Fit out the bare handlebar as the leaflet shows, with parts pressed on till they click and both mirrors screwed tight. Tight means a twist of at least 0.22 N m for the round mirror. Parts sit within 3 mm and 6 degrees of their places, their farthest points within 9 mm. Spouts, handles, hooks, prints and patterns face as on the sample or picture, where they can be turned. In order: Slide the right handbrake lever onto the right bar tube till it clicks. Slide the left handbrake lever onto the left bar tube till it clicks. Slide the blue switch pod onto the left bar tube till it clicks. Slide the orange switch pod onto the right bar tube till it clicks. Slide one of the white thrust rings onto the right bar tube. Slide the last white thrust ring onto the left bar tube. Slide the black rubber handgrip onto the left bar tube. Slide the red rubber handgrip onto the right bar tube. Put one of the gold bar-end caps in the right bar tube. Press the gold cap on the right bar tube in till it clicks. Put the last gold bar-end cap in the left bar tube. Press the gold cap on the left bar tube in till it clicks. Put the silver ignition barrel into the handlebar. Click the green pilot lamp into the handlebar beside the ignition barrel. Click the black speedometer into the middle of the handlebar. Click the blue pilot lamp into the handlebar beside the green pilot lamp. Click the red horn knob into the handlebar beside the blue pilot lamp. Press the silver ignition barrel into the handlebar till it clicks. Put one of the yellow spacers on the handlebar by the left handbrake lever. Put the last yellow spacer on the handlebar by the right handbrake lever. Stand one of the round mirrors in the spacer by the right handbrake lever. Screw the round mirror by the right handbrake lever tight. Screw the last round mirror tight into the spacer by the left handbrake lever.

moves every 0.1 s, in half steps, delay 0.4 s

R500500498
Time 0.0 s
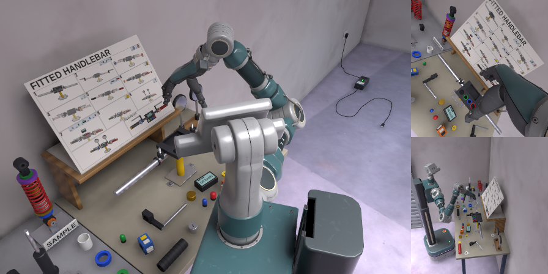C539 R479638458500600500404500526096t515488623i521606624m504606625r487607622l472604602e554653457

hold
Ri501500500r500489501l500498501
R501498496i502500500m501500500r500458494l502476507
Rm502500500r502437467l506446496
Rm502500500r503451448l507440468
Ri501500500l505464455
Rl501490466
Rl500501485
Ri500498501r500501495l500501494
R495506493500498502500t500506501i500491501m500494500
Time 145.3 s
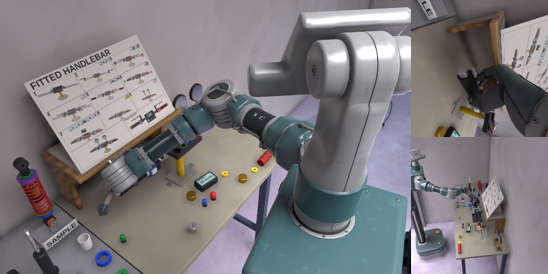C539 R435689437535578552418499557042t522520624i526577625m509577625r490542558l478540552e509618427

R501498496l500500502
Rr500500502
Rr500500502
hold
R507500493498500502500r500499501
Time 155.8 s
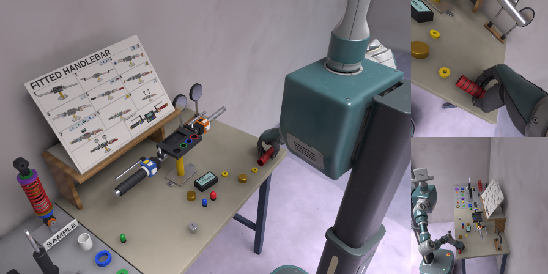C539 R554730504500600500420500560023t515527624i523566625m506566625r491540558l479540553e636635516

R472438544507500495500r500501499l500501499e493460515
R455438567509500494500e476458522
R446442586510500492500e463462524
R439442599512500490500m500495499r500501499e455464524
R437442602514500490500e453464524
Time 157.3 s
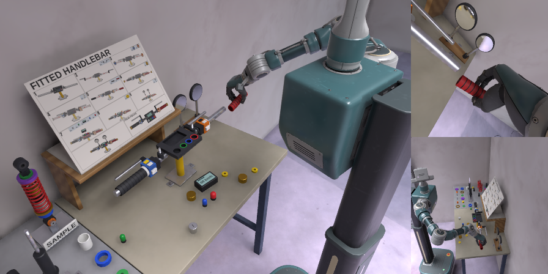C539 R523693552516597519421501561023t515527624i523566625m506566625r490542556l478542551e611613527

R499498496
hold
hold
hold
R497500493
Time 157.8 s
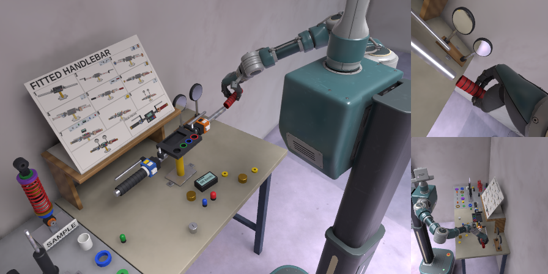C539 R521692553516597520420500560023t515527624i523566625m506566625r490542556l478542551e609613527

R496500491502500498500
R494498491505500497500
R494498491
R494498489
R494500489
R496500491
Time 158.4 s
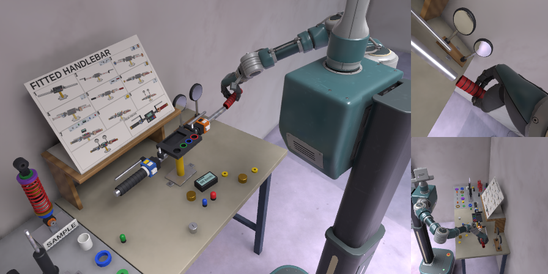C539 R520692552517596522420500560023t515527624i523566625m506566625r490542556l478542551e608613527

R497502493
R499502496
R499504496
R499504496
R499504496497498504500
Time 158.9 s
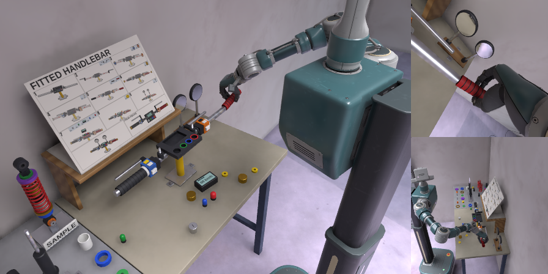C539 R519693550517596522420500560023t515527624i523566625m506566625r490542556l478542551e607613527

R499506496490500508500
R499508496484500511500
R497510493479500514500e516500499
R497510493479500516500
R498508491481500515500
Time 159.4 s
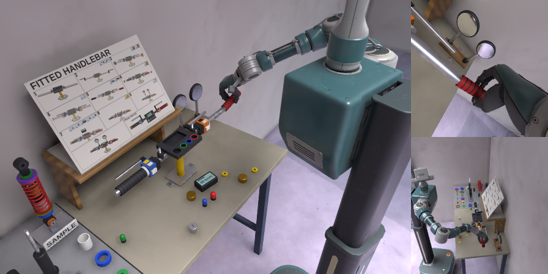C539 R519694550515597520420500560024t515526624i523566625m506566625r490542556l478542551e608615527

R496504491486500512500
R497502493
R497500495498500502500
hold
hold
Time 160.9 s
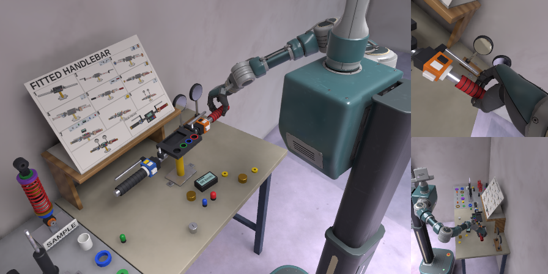C539 R502697528503600503420500560027t515525624i523567625m506567625r490543556l478542551e598619527

hold
hold
R494498487
hold
Rt503510498i500495499m500495498
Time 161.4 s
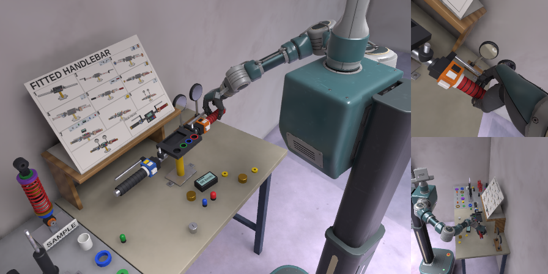C539 R501697526503600504421500561027t513525624i523567625m506567625r490543556l478542551e595620527

R496498489t501504500i500498500m500498500
R497498493500500500500t500499500i500501500m500501500
R501498496t501499500i500501500m500501500
R502498500500502500500t502499500i500502500m500502500
R506490501t501498500i500503500m500502500
R506478499t501495500i500506500m500506500r500499501l500499501
R507456493t501494500i500508500m500508500r500498504l500500503e509474504
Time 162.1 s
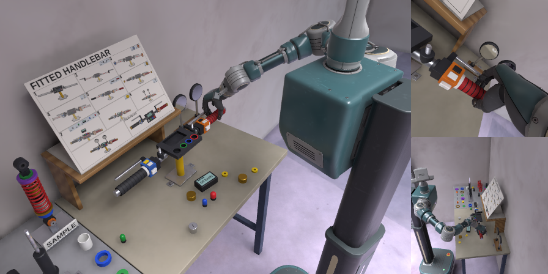C539 R500697525503600504421500561031t512522625i523568626m506568626r490543556l478542551e594620527

R506444489l500499503e511466504
R506448489500498500500t501498500r500499506l501497504e509466504
R504466491i501501500r500499505l501498504e508482501
R503484494r500500504l500500502e504494501
Rr500500502l500500502
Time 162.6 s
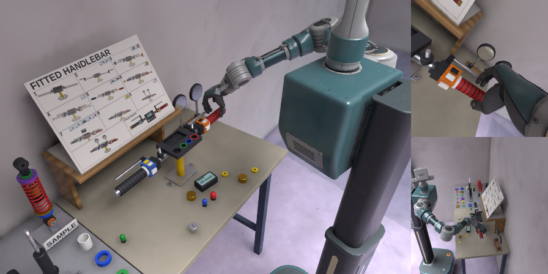C539 R501689525503600504421500562045t514517625i523577626m506577626r490541559l478541554e596616527

Rr500500502l500500502
hold
hold
hold
hold
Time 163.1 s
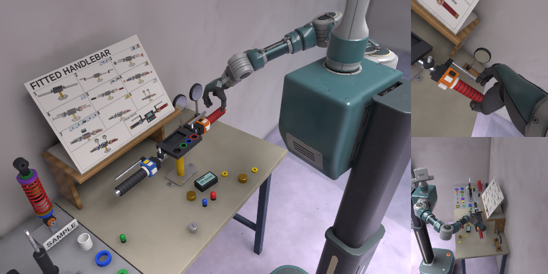C539 R502685524503600504421500561046t515516625i524577626m506577626r490540565l478539558e598613527

R505504485502496500500t500501500i500499500m500499500
R514510470504492501500
R529524442506484501500
R543534420510476502500
R553544400512468502500e527530497
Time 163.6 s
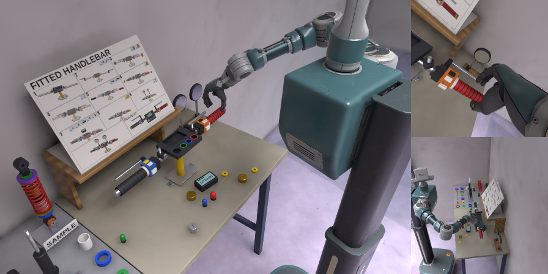C539 R503685523503600504420500560045t515517625i524577626m506577626r490540566l478539559e598613528

R559550391512464502500e523536494
R560554385512464502500e518542493
R559558387512466500500
R550566393513470496500
R540578402512474492500
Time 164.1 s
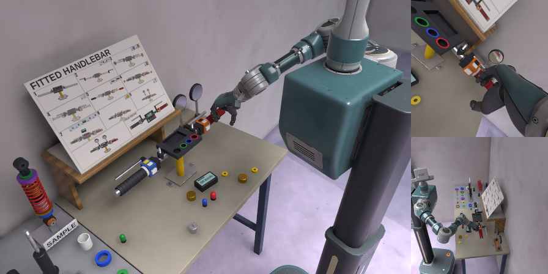C539 R513694504500599513409494541045t515517625i524577626m506576626r490540566l478539559e603620527

R525586417512480490500e453568477
R516584434512488488500e445562476
R509564453510494490500
R505540470505496493500
R503518486
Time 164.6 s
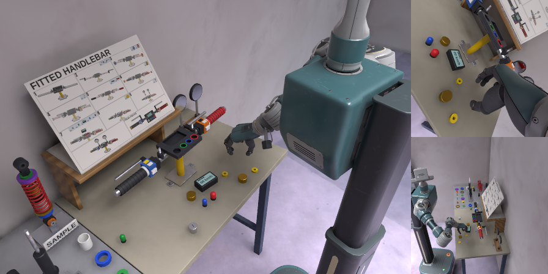C539 R525712478499597523401495516045t515517625i524577626m506576626r490540566l478539559e599637523

R501506494
hold
hold
hold
Re521516494
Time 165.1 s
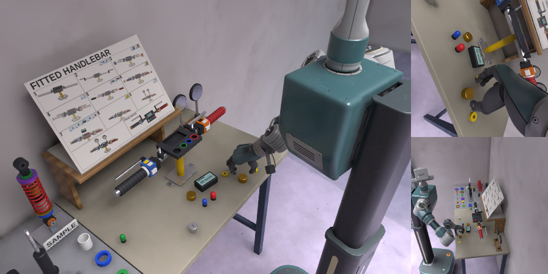C539 R526722472503596527401500512045t515517625i524577626m506576626r490540566l478539559e593644519

Re545536486
R500500498e557548478
Re556548474
Re552546471
Re551544467
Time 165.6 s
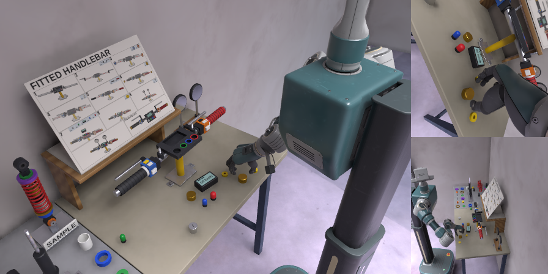C539 R526722472504596527401500513045t515517625i524577626m506576626r490540566l478539559e597648518

Re547542464
Re536532470
hold
hold
hold
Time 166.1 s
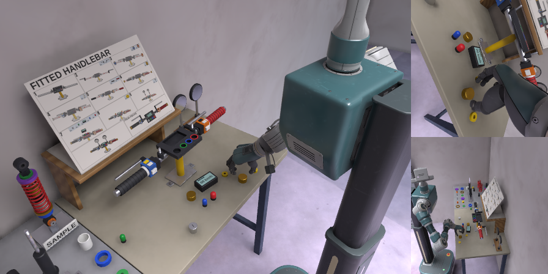C539 R526722472504596527401500512045t515517625i524577626m506576626r490540566l478539559e609660510

R500500498
R500502498
R500506498
R500516500
R502524500
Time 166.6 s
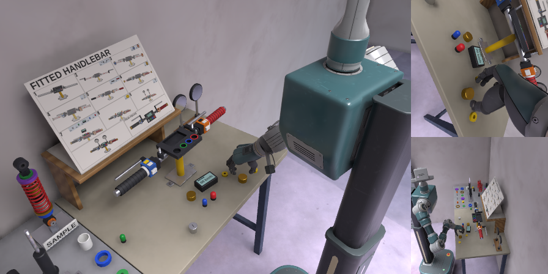C539 R526722472503596527401500512045t515517625i524577626m506576626r490540566l478539559e612662508

R502530500
R502530500
R500524498
R500514498
R498508498
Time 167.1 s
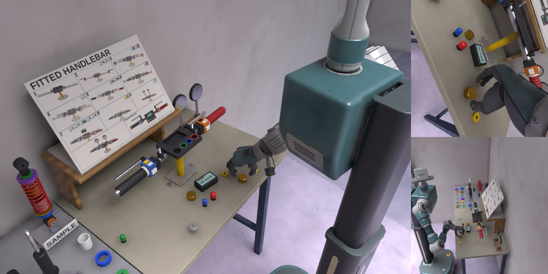C539 R526727473503596527401500512045t515517625i524577626m506576626r490540566l478539559e612663507

hold
hold
R500498498
hold
R500500498500500498500t500504500i500495500m500495500
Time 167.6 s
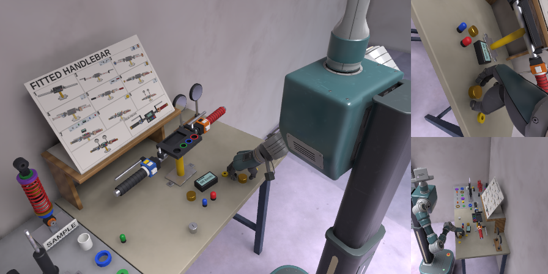C539 R526731473503596527401500512045t515517625i524577626m506576626r490540566l478539559e613664506

R500502498t500506500i500494500m500494500
Ri500494500m500494500
R500502498t500505500i500494500m500494500
Rt500505500i500494500m500494500
Rt500505500i500494500m500494500
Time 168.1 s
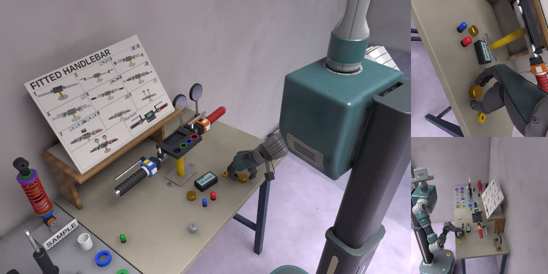C539 R526731473504596527401501512037t515520625i524573626m506572626r490540566l478539559e612664506

Rt501505499i499498499m500498499
Rt501511497i499497498m500497497r500500498l501500499
Rt502516496i499494498m500494497r500500497l501500497
Rt501515496
Ri499492499m500492498r500500497l501500497
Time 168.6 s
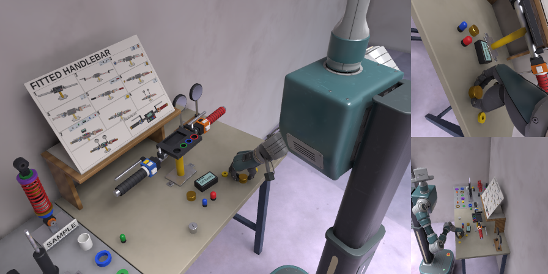C539 R527731473504596527401501512029t515523625i524566626m506567626r490540566l478539559e613664506

R498498498i499492498r500500497
R499492496l500500498
R499482496r500500497l500500498
R496464499498500502500
R493446507492502501500r499501497l500501498
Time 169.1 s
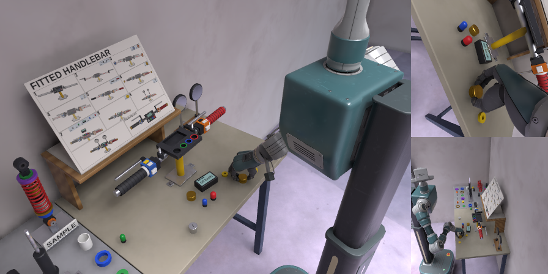C539 R527731473504596527401501512027t515525624i524567626m506567625r491540562l479539555e613664506

R484426523481504503500e506452536
R474412542469506504500e512432547
R464402561458510505500r500501499l500501499e521418551
R465400571450512505500e528410546
R479410580448516509500
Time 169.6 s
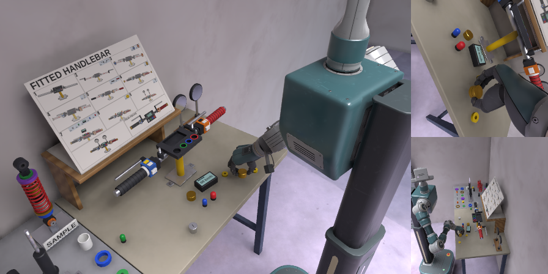C539 R525720474503598521401501514027t515525624i524567625m506567625r490541558l479540552e613659510

R505426584448520509500r500501499l500501499
R539452588448528509500
R566472593448534509500
R580488596450536507500
R578494596452534509500
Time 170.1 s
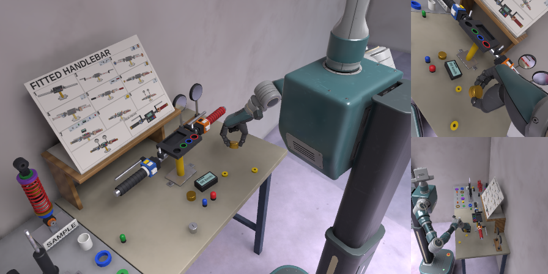C539 R519698492497598480403502525027t515525624i524567625m506567625r490542557l478541551e623638519

R549500596452530516500e549496474
R518506599451526522500e513534482
R477512602454518530500
R447518602456514539500
R432520595460512541500
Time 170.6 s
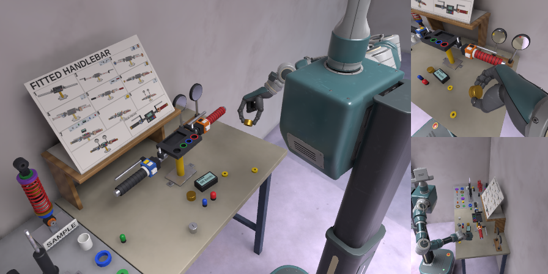C539 R536693516476580444414509550027t515525624i524567625m506567625r490542556l478542550e644628513

R431520587464512540500
R440514562472508531500e387584485
R451512534478506522500e406564483
R468508508488504512500e442540485
R483502495495502505500e474520489
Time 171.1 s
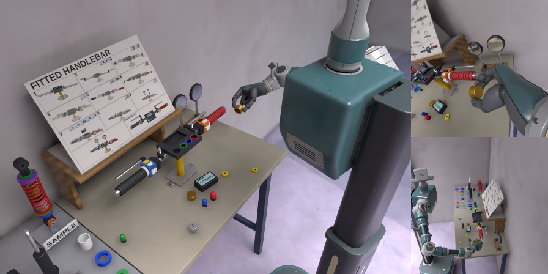C539 R523696541448543426419503558027t515525624i524567625m506567625r490542556l478542550e626650512

R493496493
R497498493
hold
hold
hold
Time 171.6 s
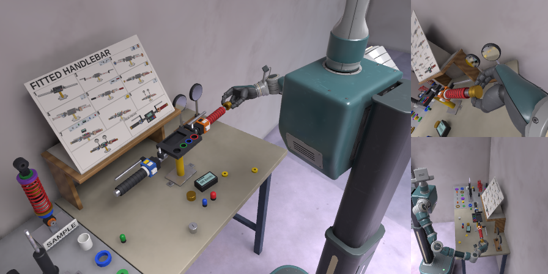C539 R516697546442528423420500560027t515525624i524567625m506567625r490542556l478542550e613660509

hold
hold
R501498496
hold
hold
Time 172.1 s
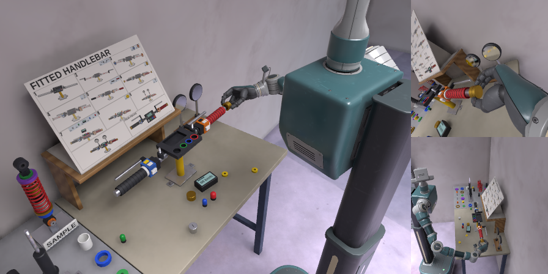C539 R516697546442528423420500560027t515525624i524567625m506567625r490542556l478542550e613660509

hold
R499498496
R497498493
R494500491
R492500488500502500500t500514496r500501500
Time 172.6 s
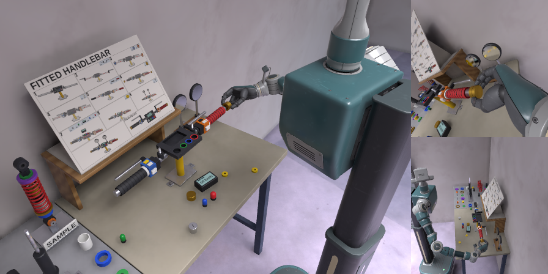C539 R516697545442528423420500560027t515525624i524567625m506567625r490542556l478542550e614660509

R492500486
R494498489
R494498489
R492498488
R492498488
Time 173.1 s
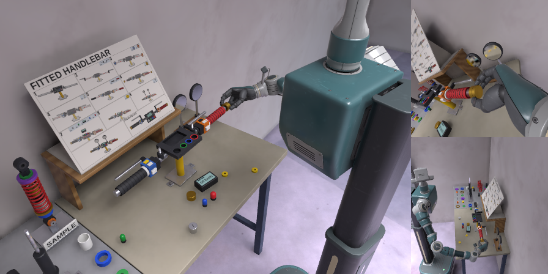C539 R514698543442528424421500561027t514525624i524566625m506567625r490543556l478542550e614661508

R494498489
R496500489
hold
hold
R499498496t500507499i499497499m500496499
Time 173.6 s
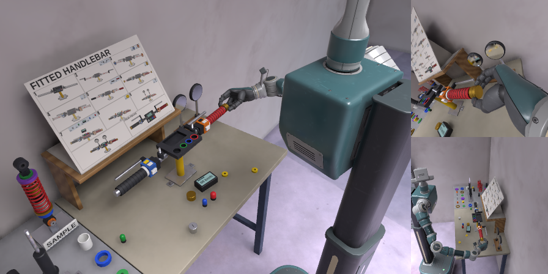C539 R512698542442528424421500561027t514525624i524566625m506567625r490543556l478542550e614661508

Rt500499500i500499500m500499500
R499496496500500498500i500501500m500501500
Rt500499500i500502500m500502500
Rt500499500i500503500m500503500
R500498498t500498500i500503500m500503500
R505500505t501495500i500506500m500506500r500498503l500499503
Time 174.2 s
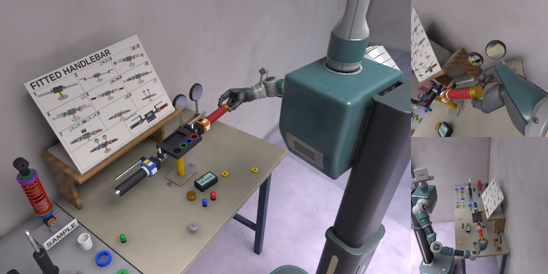C539 R512698541442529424421501561030t514522624i524567625m506568626r490543556l478542550e615661508

R512498512t501496500r500497504
R520498526t501498500i500504500r500498506l501498506
R528498536502500502500l500499503
R524498533l501498503
R518498522r500500502l501499503
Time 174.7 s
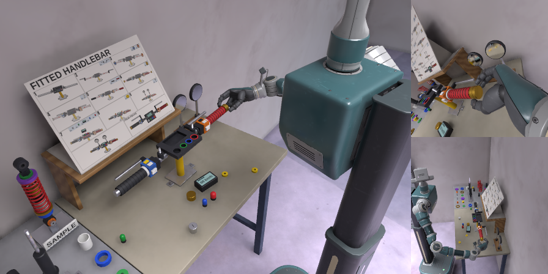C539 R513698542442529424421501561040t515519624i524574625m506574626r490541559l478541553e615661508

R509498508r500500502
R504498501r500500502
Rr500500502l500500501
hold
hold
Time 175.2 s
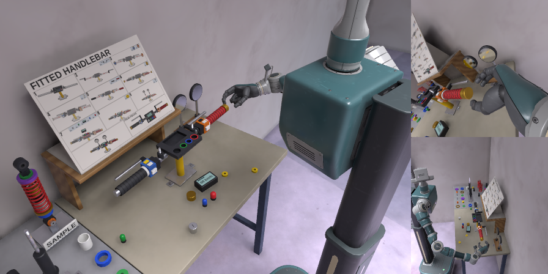C539 R518697550441528424421500561042t515518624i524575625m506575626r490540564l479539558e612660510

Rt516508501i500511500m500505501r500500501
Rt540526494i501532496m500526502r499500517l500499504
Rt550547478i502553483m500548497r496527548l496508529
Rt535560462i502549477m498561482r492579545l487542544
Rt500561456m498545479r494597513l478576523
Rm499526481r496572482l485573494
Rt490516488i500506493m500506495r500521488l495535487
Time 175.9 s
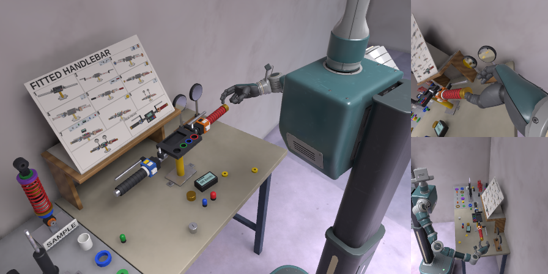C539 R519697550441528424421500561049t556543618i525610621m506603628r489542591l481539570e612659510

Rt497500501i496494506m499493506r500503498l500511491
Rt498486510i491464523m499453521r501480512l500496503
Rt489472513i491431527m500411501r504430509l507461514
Rt477461507i495427515m502411462r507408474l516427496
Rt469459495i500446500m502449453r506433450l516433466
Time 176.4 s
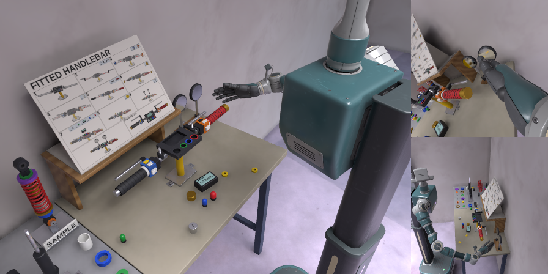C539 R519697550441528424421500561027t560601576i525639602m504647609r483637605l459618591e612659510

Rt477471492i501473496r503476456l504464458
Rt487485495i500492498m501497492
Rt493494496i500498499m501499494l503500492
R499498496500502500500t497499497r500501498l502501497
R499500494495506503500t498498498
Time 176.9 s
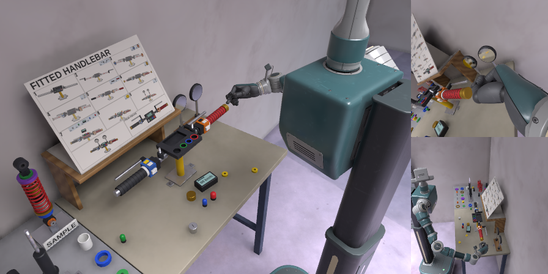C539 R519697550441528424421500561000t530551585i517550625m506544580r490540572l475538568e612659510

R498502489490510508500t498499499i500499500
R497506485483516515500i500498500e504538468
R495506481480520519500i500499500e500554453
R494508479478522520500i500501500e498558443
R494506479480520519500e498550447
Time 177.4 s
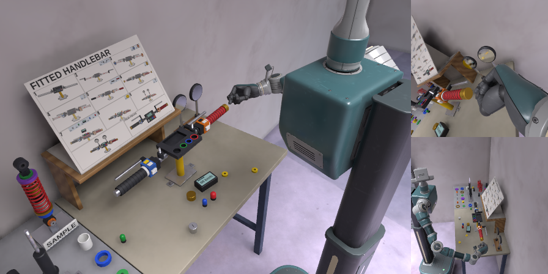C539 R518698549438524426423500564000t521544580i517548624m507543575r490541566l478539559e613661508

R489504480485514514500
R488502479493508507500i500502501
R482500476497502504500i500502501
R481502472500498502500
R476502467500494502500
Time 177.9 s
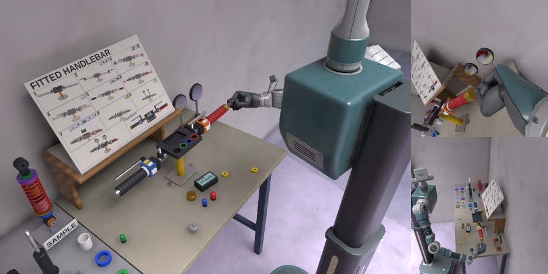C539 R516699545424502435435501576000t521544580i518546624m507543574r490541566l478539559e614673496

R467502457500492502500i499502500
R464502453
R464504451500492500500
R467504449i499501501
R467504449
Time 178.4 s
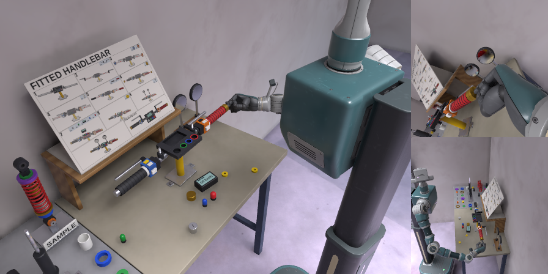C539 R514699543424498436436500576000t521544580i518546624m507543574r490541566l478539559e614675494

Ri499504501
Ri499505502
Ri498507502
hold
R469504448
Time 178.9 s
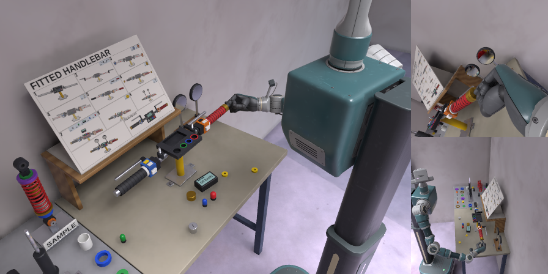C539 R514699544423497436436501577000t521544580i518544623m507543574r490541566l478539559e613676493

R475504457502492498500i498508503
R485502469502494498500i498509503
R502500490505496497500i498508503
R516500511505500497500i499506502
R522500524
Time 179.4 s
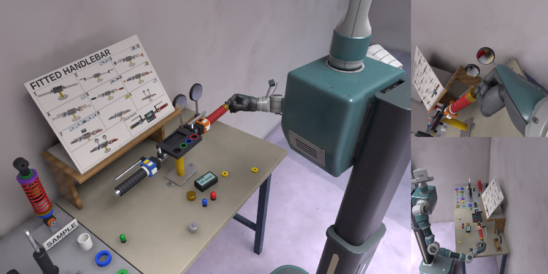C539 R514699544423497436436501577000t521544580i518546624m507543574r490541566l478539559e613675493

R523498529502502498500
R519498520i500497499
Ri501496499
hold
hold
